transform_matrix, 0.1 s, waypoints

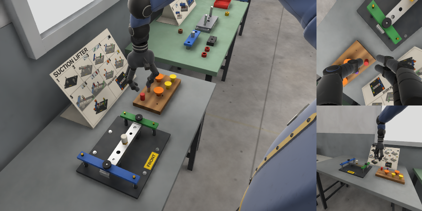R 742 -144 168, 0 1 -100, 55 83 1, 33, tips 0 -28 177, 15 27 178, -15 27 178. Base. Camera 180 466 856, 43 -56 -71, -79 -61 0
matrix: -0.833 0.553 -0.001 0.742 0.553 0.833 0.007 -0.144 0.005 0.005 -1.000 0.168; gripper: 0.033; thumb: 0.000 -0.028 0.177; index: 0.015 0.027 0.178; middle: -0.015 0.027 0.178
base: 0.000 0.000 0.000

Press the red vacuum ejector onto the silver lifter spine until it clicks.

matrix: -0.837 0.547 0.006 0.766 0.547 0.837 0.017 -0.175 0.005 0.018 -1.000 0.138
